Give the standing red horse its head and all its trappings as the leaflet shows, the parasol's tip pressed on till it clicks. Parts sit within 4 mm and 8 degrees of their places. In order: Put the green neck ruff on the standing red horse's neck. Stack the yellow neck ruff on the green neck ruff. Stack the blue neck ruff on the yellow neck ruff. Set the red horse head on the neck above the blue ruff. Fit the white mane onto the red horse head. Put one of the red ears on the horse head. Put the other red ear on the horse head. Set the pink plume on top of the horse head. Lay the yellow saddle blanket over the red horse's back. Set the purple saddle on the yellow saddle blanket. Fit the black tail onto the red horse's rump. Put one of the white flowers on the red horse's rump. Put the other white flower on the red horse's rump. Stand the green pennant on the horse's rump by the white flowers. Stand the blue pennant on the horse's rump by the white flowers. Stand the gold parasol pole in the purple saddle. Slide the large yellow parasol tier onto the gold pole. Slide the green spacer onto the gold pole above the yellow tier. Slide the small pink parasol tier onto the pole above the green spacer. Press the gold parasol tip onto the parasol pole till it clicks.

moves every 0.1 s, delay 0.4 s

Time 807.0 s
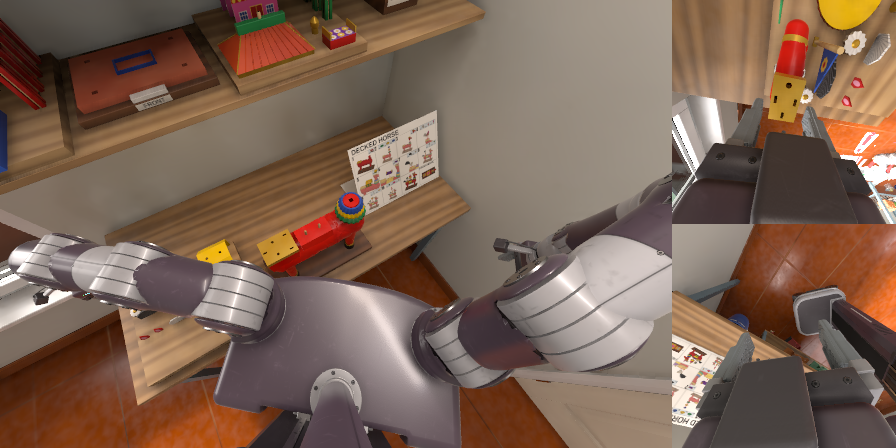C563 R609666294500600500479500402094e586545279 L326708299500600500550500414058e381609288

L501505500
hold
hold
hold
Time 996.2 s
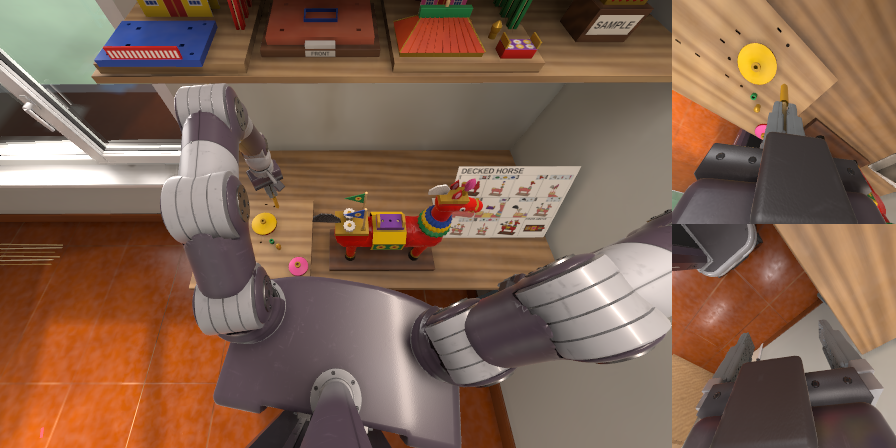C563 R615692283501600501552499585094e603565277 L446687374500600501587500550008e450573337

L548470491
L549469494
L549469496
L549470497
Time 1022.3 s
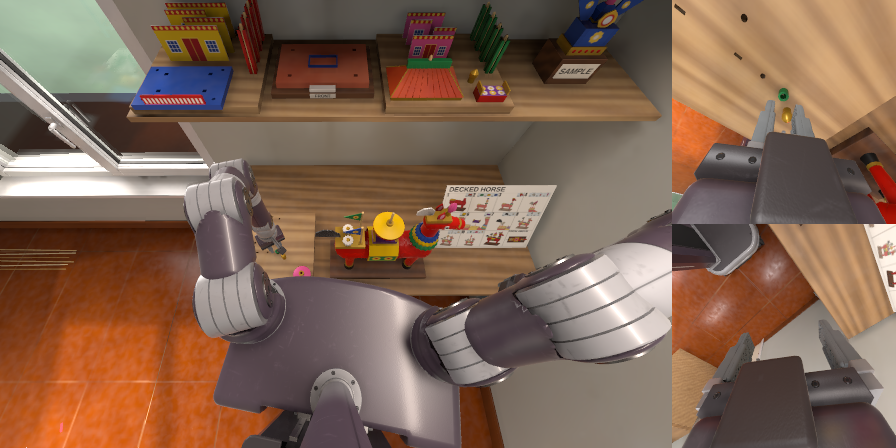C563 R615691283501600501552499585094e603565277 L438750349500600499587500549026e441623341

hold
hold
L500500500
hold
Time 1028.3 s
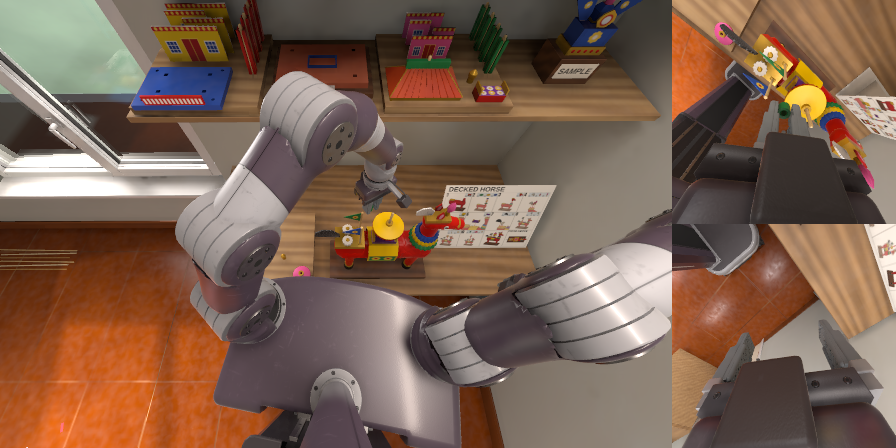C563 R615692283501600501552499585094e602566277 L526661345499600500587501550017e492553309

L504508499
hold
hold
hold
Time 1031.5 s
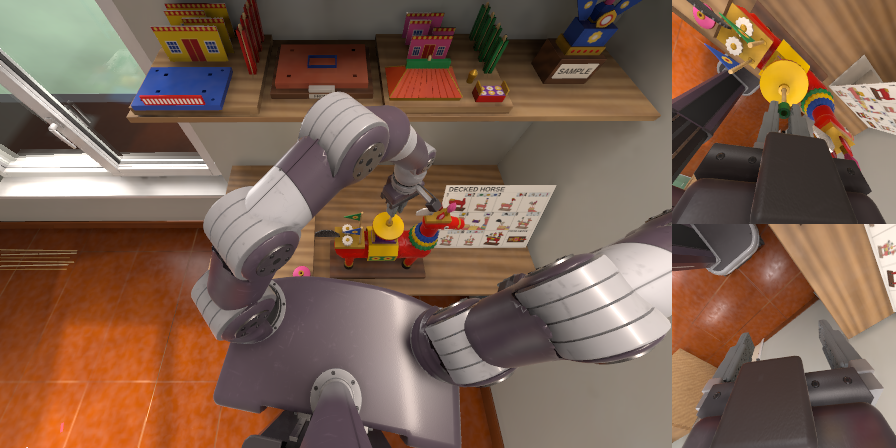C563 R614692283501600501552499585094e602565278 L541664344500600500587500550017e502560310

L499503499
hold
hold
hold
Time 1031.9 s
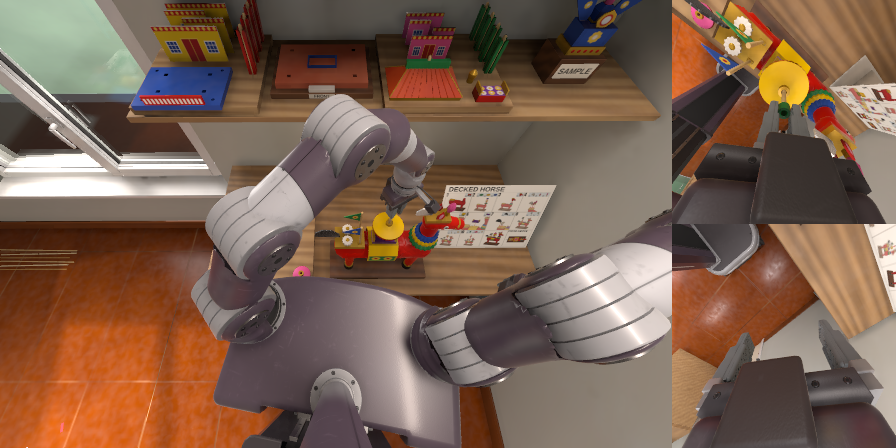C563 R614692283501600501552499585094e602565277 L541666344500600500587500550017e502561310

L498505499
L498512499
L499517499
L499520499
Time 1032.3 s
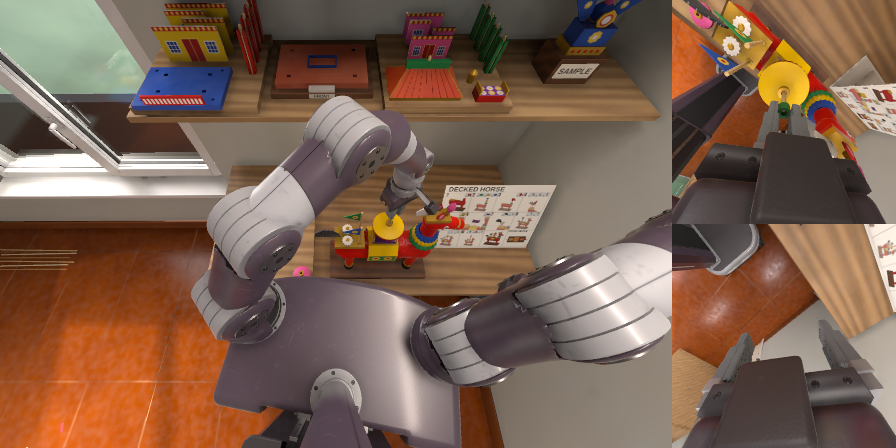C563 R614692283501600501552499585094e602565277 L541667344500600500587500550017e503562311

L499519499
L499515499
L498510499
L498506499
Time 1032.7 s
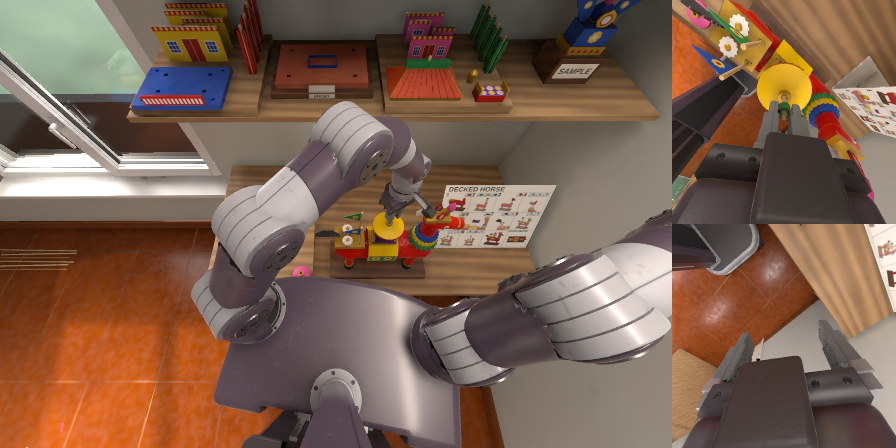C563 R614692283501600501552499585094e602565278 L541673344500600500587500550017e504565312

hold
hold
L499500499500500500510
L499500499500500500509
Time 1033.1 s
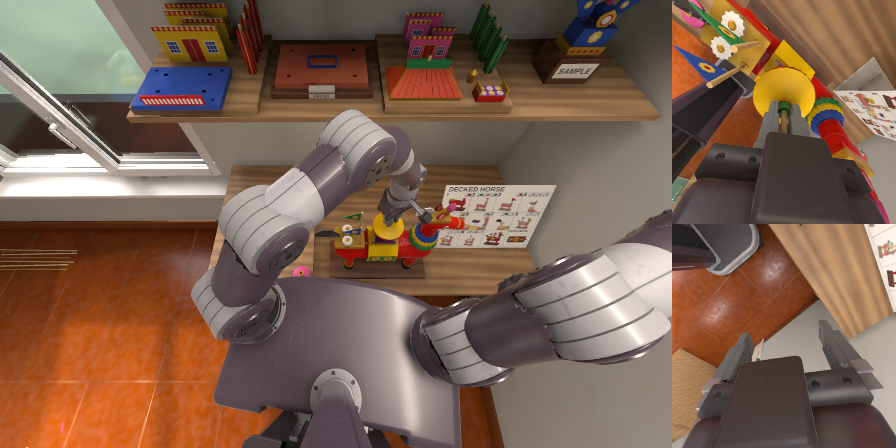C563 R614692283501600501552499585094e602565277 L541679344500600500587500550017e506569314

hold
hold
hold
hold
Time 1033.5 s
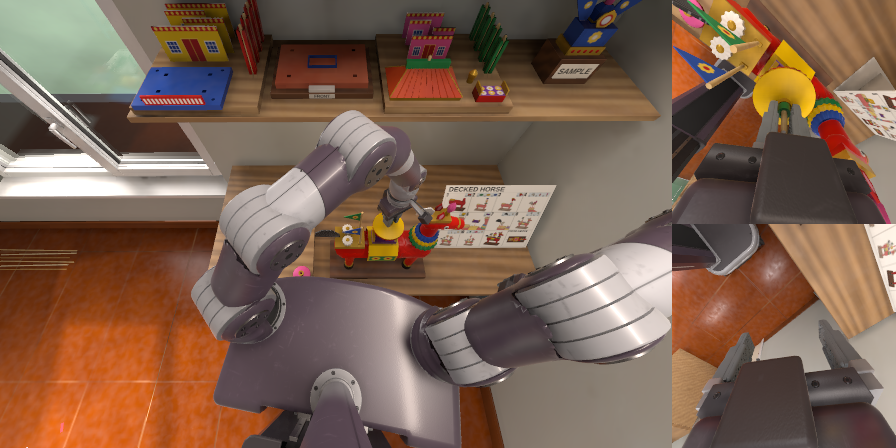C563 R615692283501600501552499585094e602566278 L541680344500600500587500550028e506569314

L499491499
L499481499
L499467499
L497458498
L491460497
L482469495500500500508
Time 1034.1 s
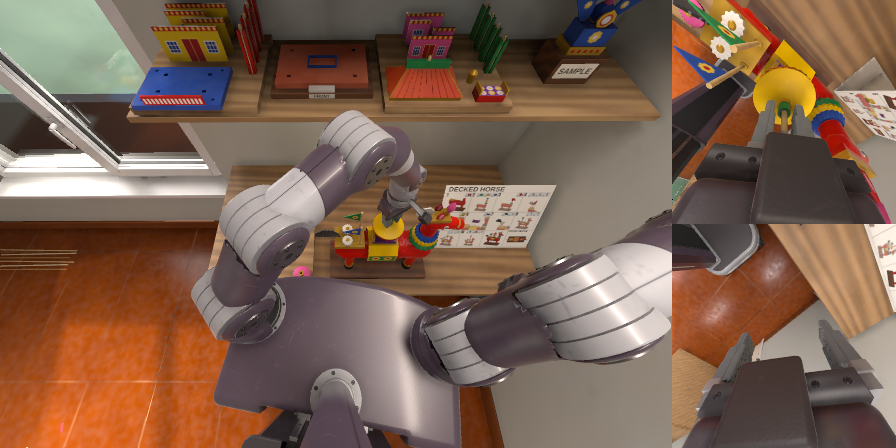C563 R614692283501600501552499585094e602565277 L541678344500600500587500550026e506569313

L469485492
L457500489
L450509487500500501500
L448512486
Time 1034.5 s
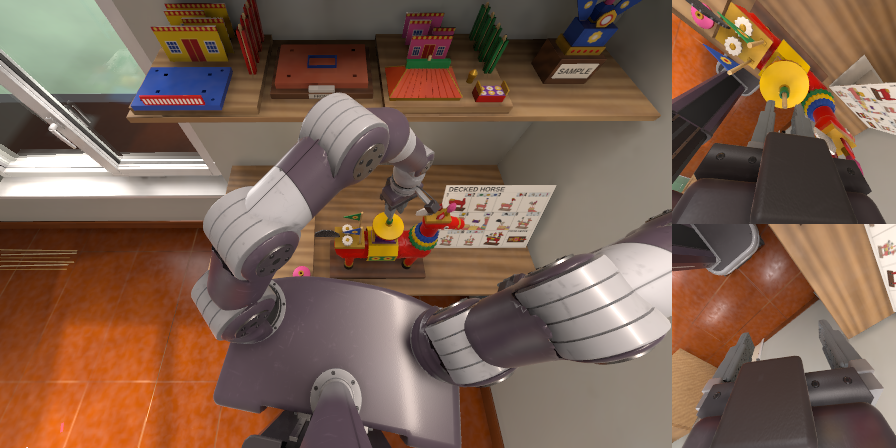C563 R614692283501600501552499585094e602565277 L540663343500600500587500550026e501559309

L447514486
L447516486
L449519486
L451524487
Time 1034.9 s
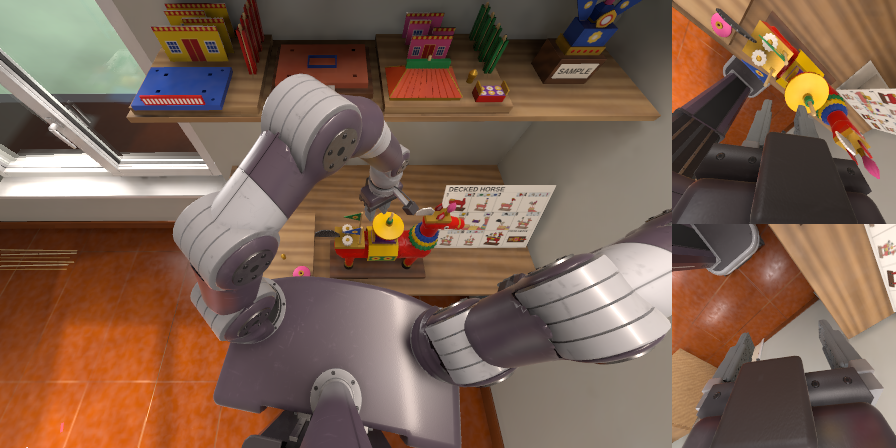C563 R614692283501600501552499585094e602565278 L524661339500600500587500550034e491552306

L457532489
L463540491
L468545492
L472547493
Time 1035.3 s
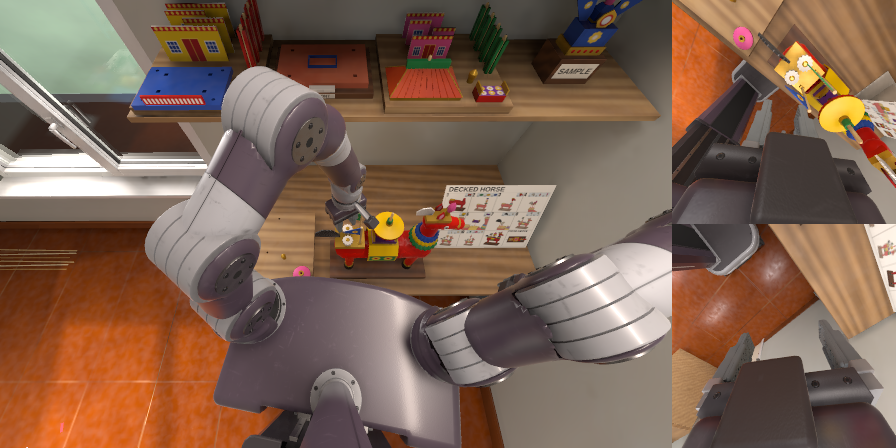C563 R615692283501600501552499585094e602566278 L506667335500600500587500550034e483550306

L472549493
L473549493
L475549493
L476550494
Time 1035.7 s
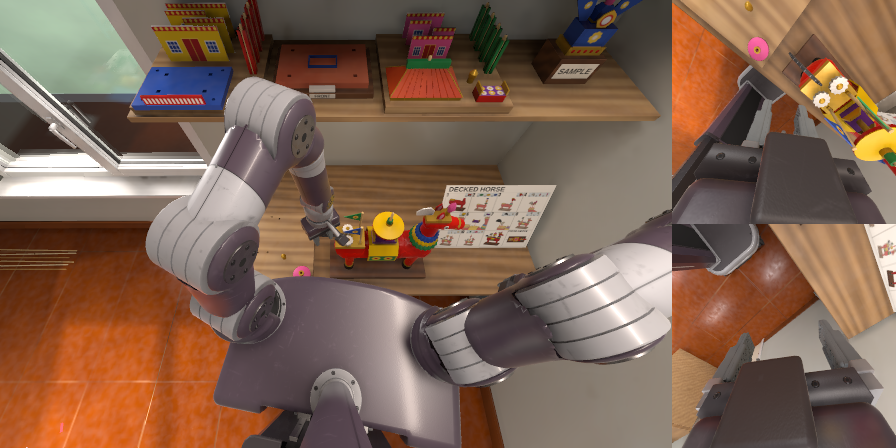C563 R615692283501600501552499585094e602566278 L488684330500600500587500550034e480559316

L479551495
L482552495
L484552495
L485553495
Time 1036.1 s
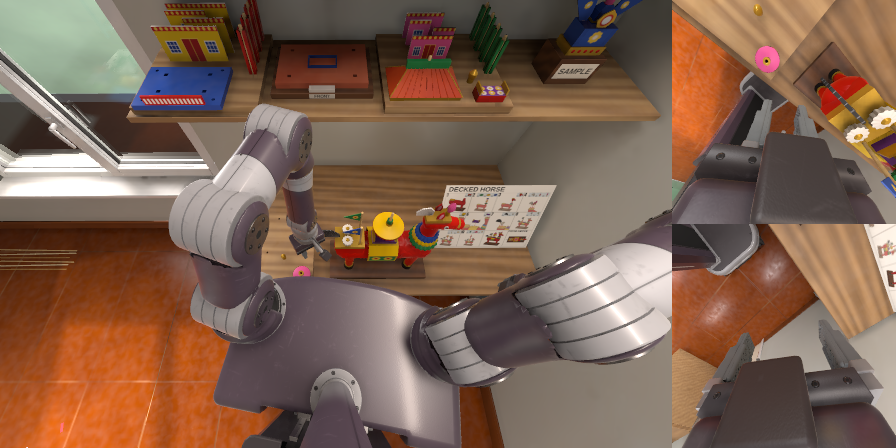C563 R615692283501600501552499585094e602566277 L477705327500600499587500550034e477578328

L486551495
L488547496
L491536497
L496523498
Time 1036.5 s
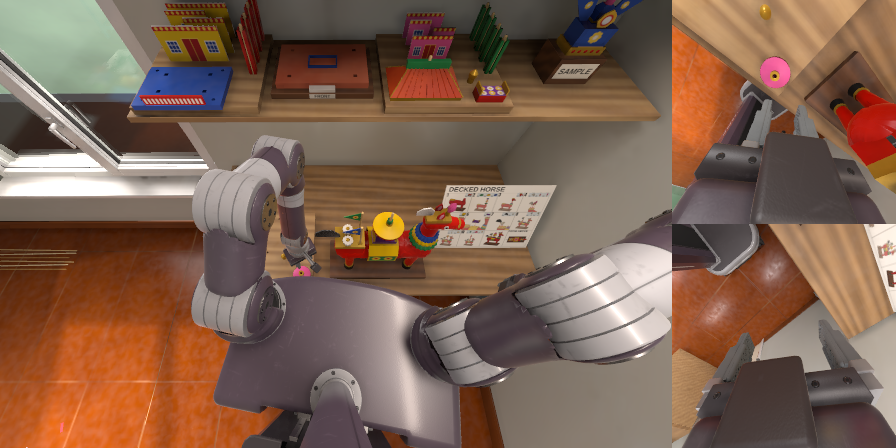C563 R615692283501600501552499585094e602566277 L470724326500600499587500550034e471601335

L499511499
L499503499
L499500499
hold
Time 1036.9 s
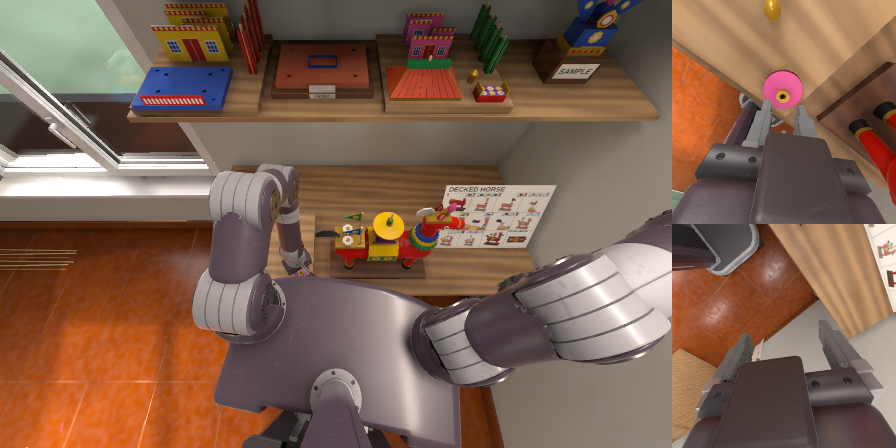C563 R615692283501600501552499585094e603566277 L465747324500600499587500550034e466620336

hold
hold
hold
hold
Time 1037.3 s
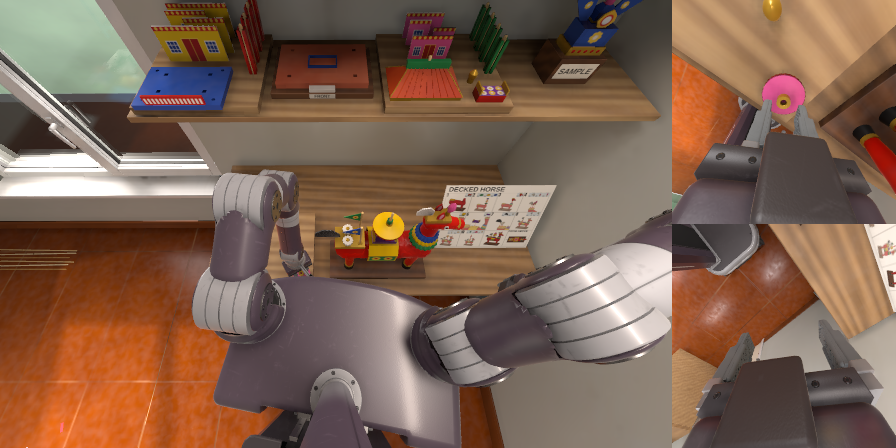C563 R615692283501600501552499585094e602566277 L465750324500600500587500550034e466624335

hold
L499507500
L498514500
L498515500
L498512500
hold
L499501499
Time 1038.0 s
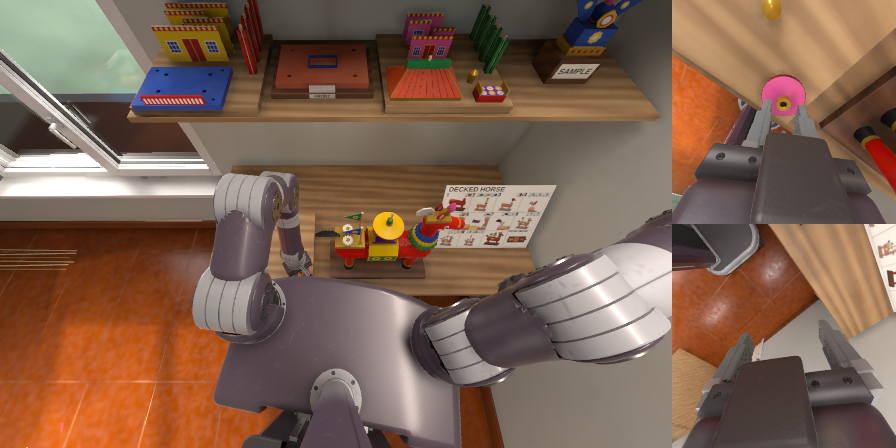C563 R615692283501600501552499585094e603566277 L465752324500600500587500550034e466625335

hold
L500500499501500500483
hold
hold
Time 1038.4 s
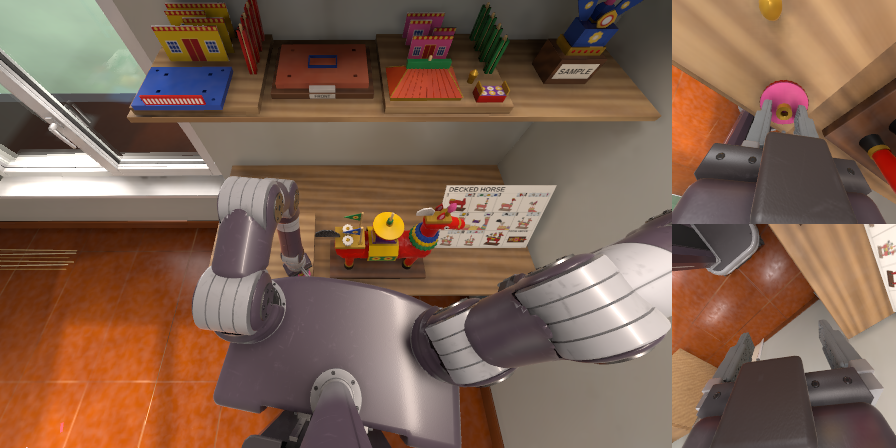C563 R615692283501600501552499585094e603566277 L464756324500600500587500550034e465630334

hold
L499499499
L499496499
L499494499
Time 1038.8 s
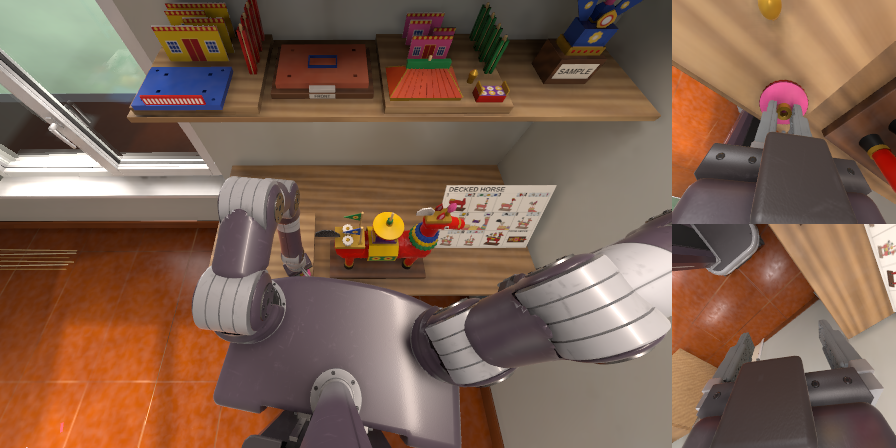C563 R615692283501600501552499585094e603566277 L464756324500600500587500550021e466630334

L499493500
L499493500
L499495500
hold
hold
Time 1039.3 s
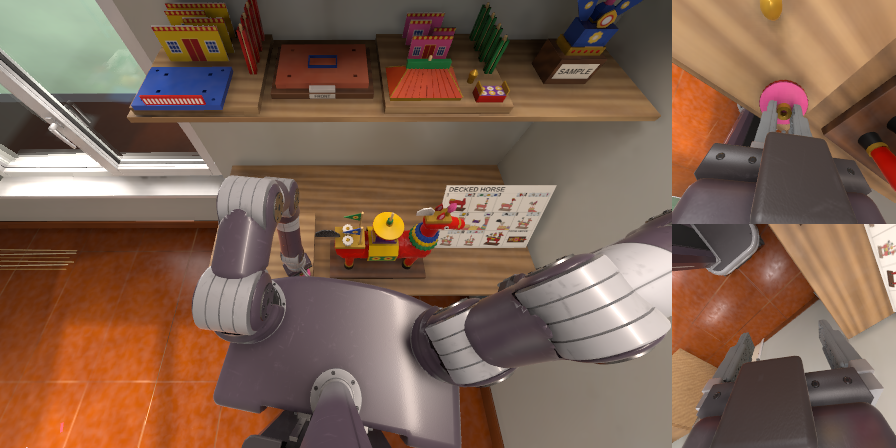C563 R615692283501600501552499585094e603566277 L464755324500600500587500550021e466629334

hold
hold
hold
L500500499
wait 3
L500491500
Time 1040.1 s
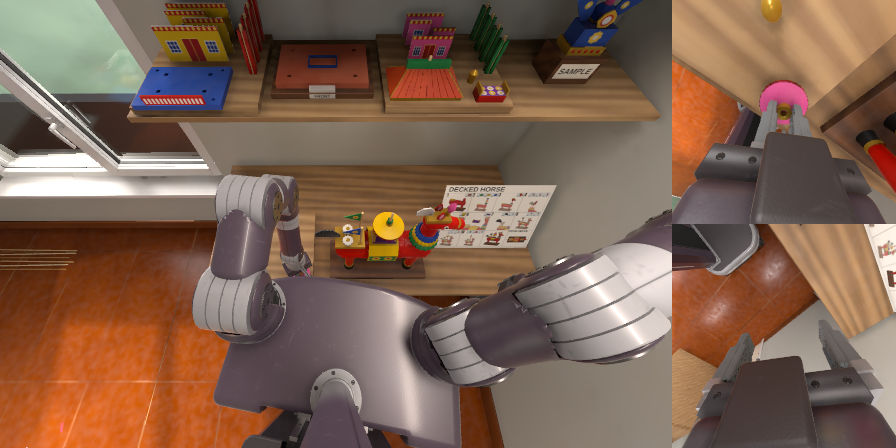C563 R615692283501600501552499585094e603566277 L464753324500600500587500550021e466627335

L501480500
L505466501
L509455501
L512448502
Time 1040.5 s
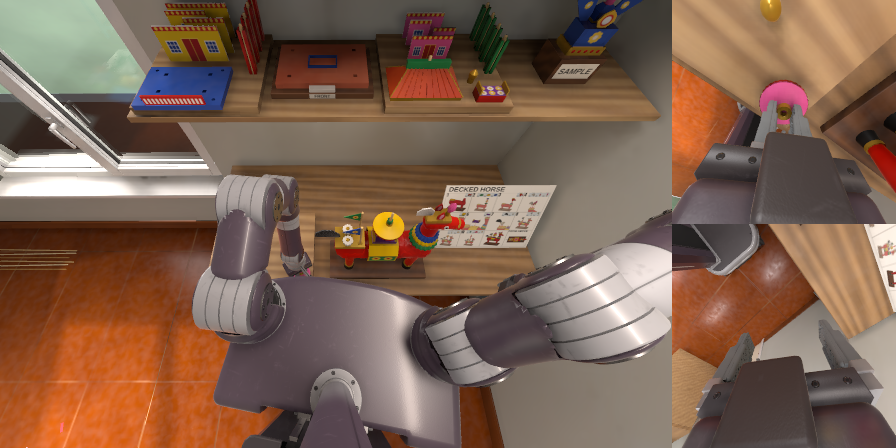C563 R615692283501600501552499585094e603566277 L464753324500600500587500550021e466627335

L513446502499500500500
L514446502
L514446502
L514445503
